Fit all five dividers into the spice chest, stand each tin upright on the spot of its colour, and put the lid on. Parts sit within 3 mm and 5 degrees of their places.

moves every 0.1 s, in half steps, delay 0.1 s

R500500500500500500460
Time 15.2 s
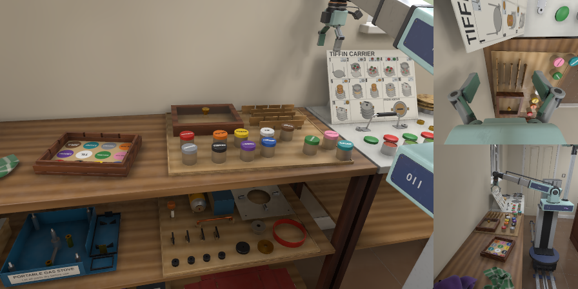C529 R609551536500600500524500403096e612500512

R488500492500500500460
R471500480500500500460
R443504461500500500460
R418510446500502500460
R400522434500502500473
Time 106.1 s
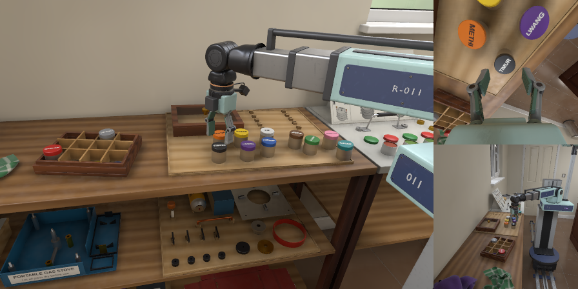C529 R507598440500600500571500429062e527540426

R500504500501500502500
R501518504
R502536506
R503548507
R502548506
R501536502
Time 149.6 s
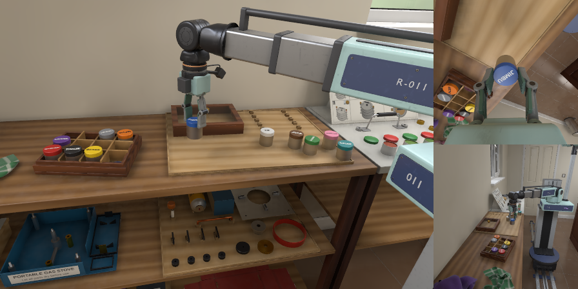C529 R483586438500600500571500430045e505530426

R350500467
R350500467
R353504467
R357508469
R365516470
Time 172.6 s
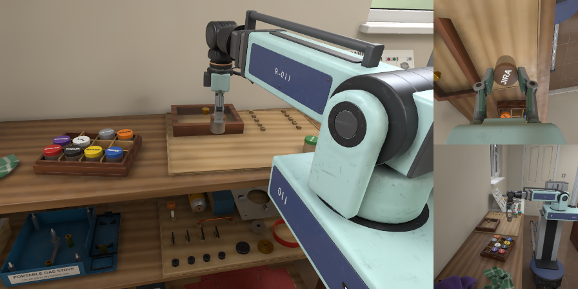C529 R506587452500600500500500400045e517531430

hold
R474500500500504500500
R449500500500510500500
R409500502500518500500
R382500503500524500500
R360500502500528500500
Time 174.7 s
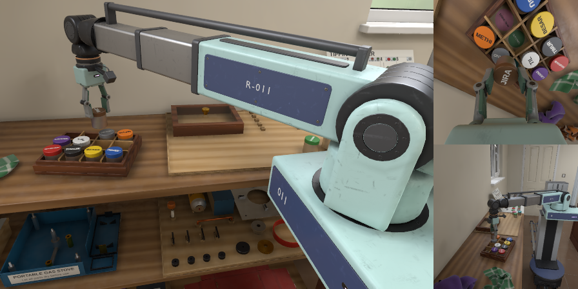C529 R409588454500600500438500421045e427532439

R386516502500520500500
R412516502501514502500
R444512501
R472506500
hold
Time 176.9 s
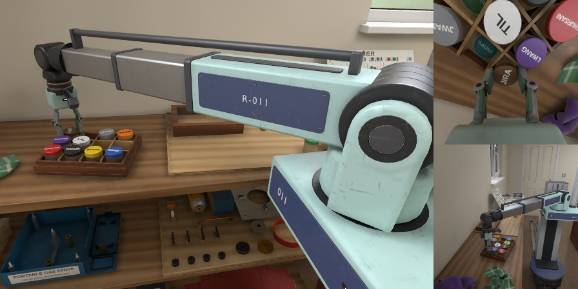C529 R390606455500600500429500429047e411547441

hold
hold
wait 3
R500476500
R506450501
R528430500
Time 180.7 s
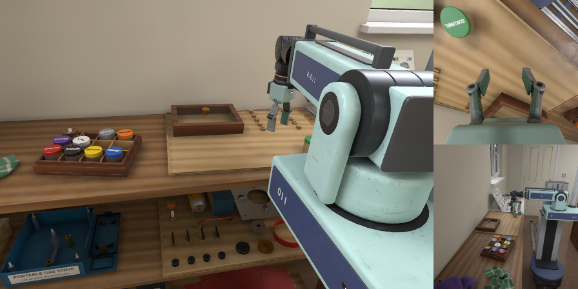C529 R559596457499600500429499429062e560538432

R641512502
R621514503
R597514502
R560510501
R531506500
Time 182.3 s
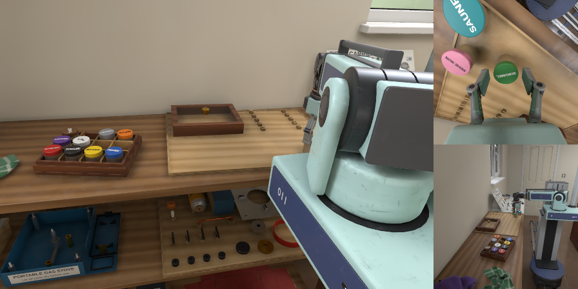C529 R583607458500600500429500429062e578547433

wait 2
R500500500500500500460
R500500500500500500460
R500500500500500500460
R500500500500500500460
R500500500500500500460
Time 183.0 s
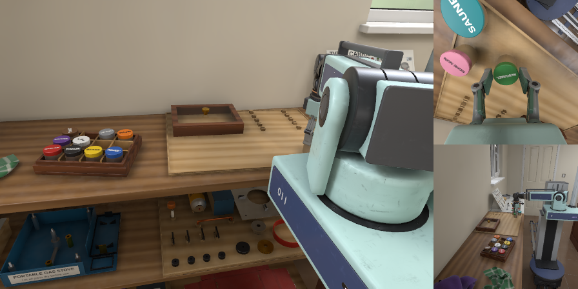C529 R583607458500600500429500429045e578547433

R500500500500500500490
R500500500500500500490
R500500500500500500490
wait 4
R500476500
R500452500
R497422500
R490408498
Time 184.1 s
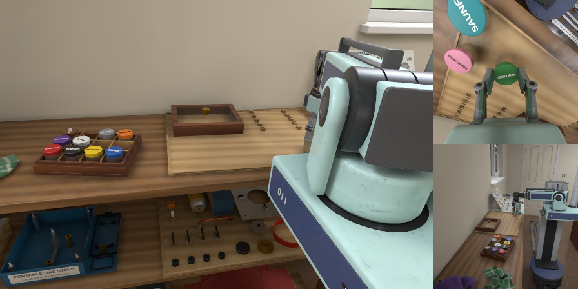C529 R583603458500600500429500429045e578545433

R466406496
R437416495
R401440492
R374462491
R358482489
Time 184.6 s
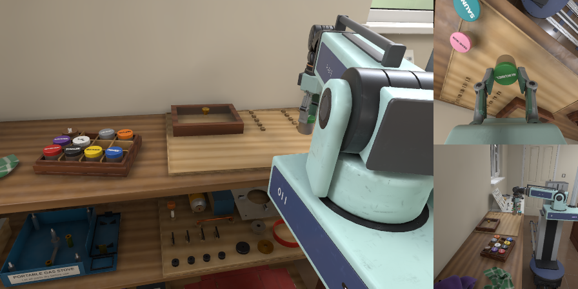C529 R573587457501600500429500429045e572532432

R349492488
R347498485
R345500484
R345502484
R345502484
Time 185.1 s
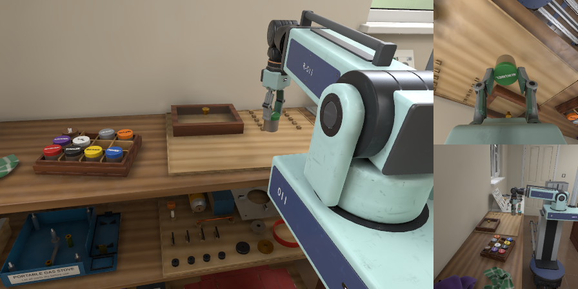C529 R541585454501600500429501429045e545530429

R345502484
R345500484
R345500484
R345500484
R344502482
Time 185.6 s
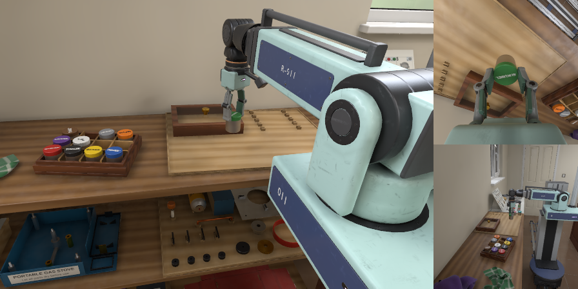C529 R511585451501600500429501429045e521530428

R344502482
R344502482
R345500484
R345500484
R345500484
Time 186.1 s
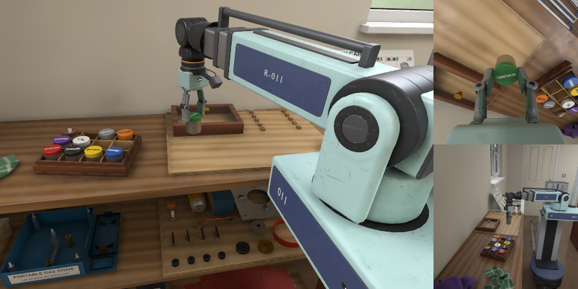C529 R481586447501600500429501429045e496530427

R344500482
R344500482
R345500484
R347500482
R350504483
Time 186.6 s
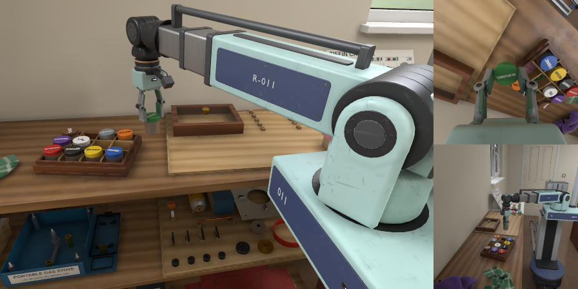C529 R452586444501600500429501429045e469530427

R354508482
R361514484
R371520486
R389522490
R413522491
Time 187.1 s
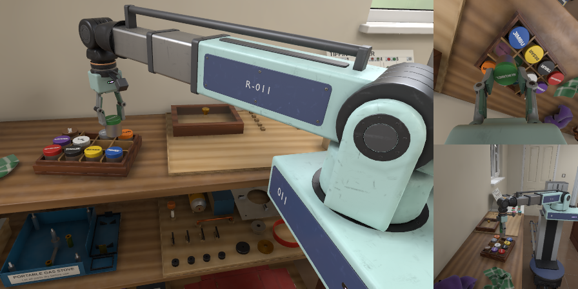C529 R425588441501600500429500429045e445532426

R444516494
R471508495
hold
hold
hold
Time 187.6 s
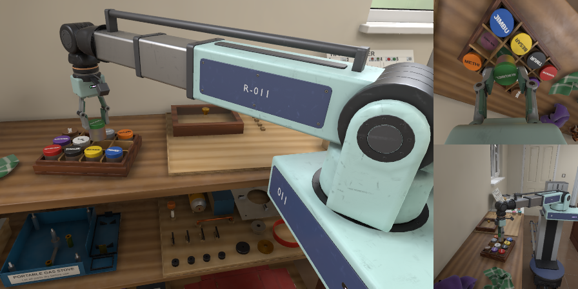C529 R418590440500600500429500429045e438534426

R504522505
R506544508
R506568508
R504578505
R501570502
R501556502
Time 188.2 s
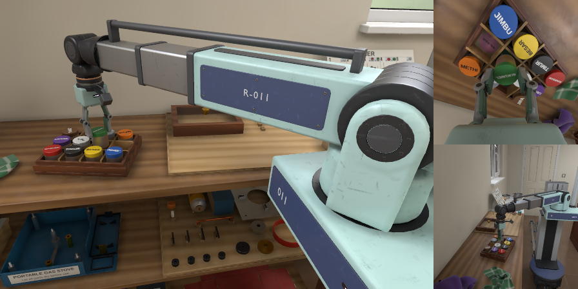C529 R419600441500600500429500429045e439544427

R500532500
R500516500
hold
hold
R500502500500500500517
hold
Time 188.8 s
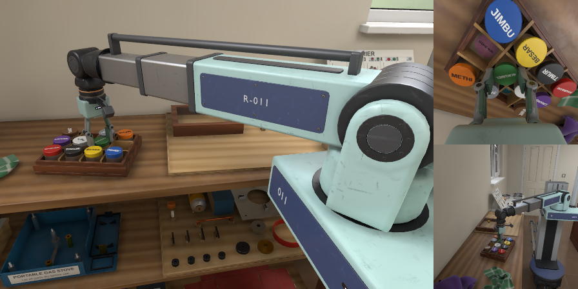C529 R419606441500600500429500429045e439547427

hold
hold
hold
hold
R500476500
R506452501
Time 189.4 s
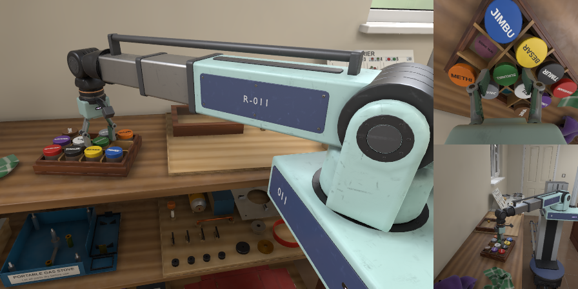C529 R419606441500600500429500429062e439547427

R525432503
R552428507
R587444512
R615464515
R635484517
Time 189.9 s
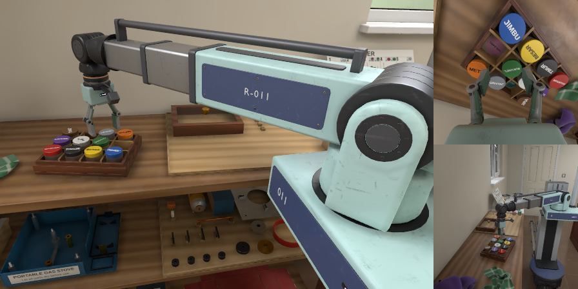C529 R427595442500600500429500429062e449537427

R644494520
R647500520
R650502520
R650504520
R650504520
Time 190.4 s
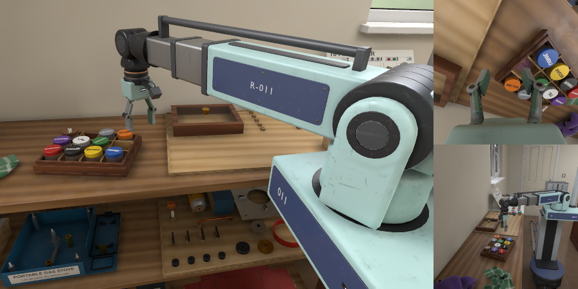C529 R455593446500600500429500429062e475536429

R650504520
R649502519
R649502519
R650502520
R650504520
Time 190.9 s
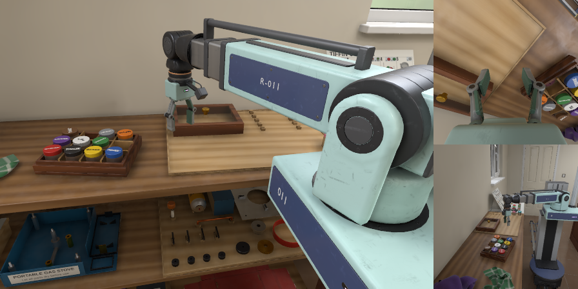C529 R481594450500600500429500429062e496537430

R650504520
R650504520
R650502520
R650502520
R650502520
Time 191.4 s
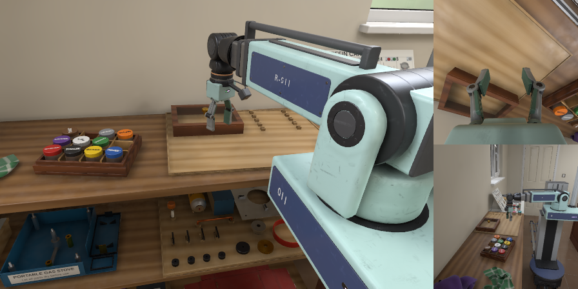C529 R513595454499600500429499429062e525537432

R650502520
R648502521
R648502521
R648502521
R650502520
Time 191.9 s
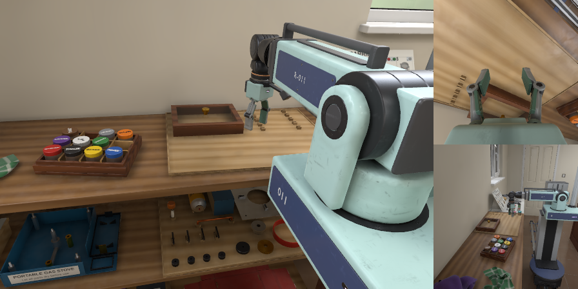C529 R542595459499600500429499429062e548538434

R650502520
R650504520
R650504520
R648504521
R648504521
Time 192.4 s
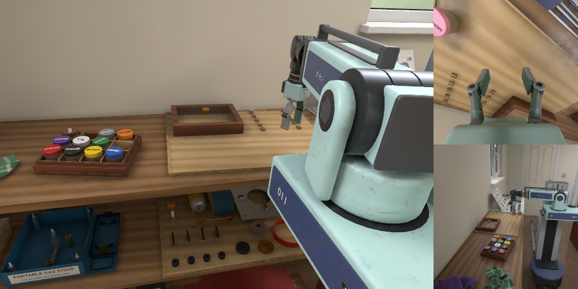C529 R570596462499600500429499429062e571538438

R643508521
R634512520
R612514515
R588514511
R555510507
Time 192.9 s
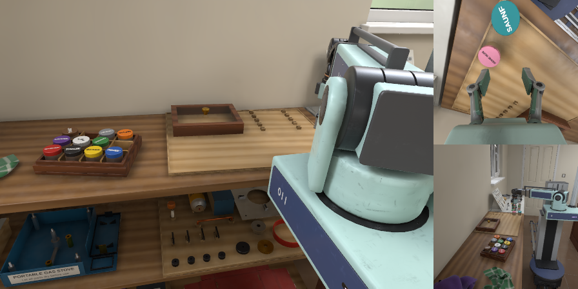C529 R594597466499600500429500429062e588539442

R529506505
hold
hold
hold
hold
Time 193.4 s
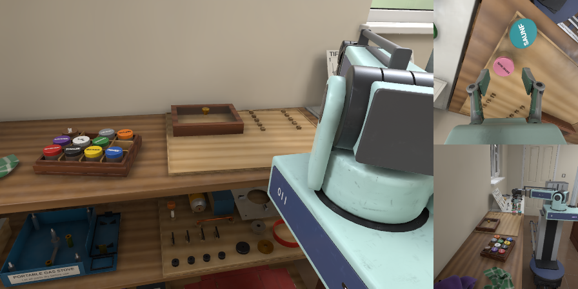C529 R601599467500600500429500429062e594541443

R501518504
R503534507
R503548507
R504548505
R501536502
hold
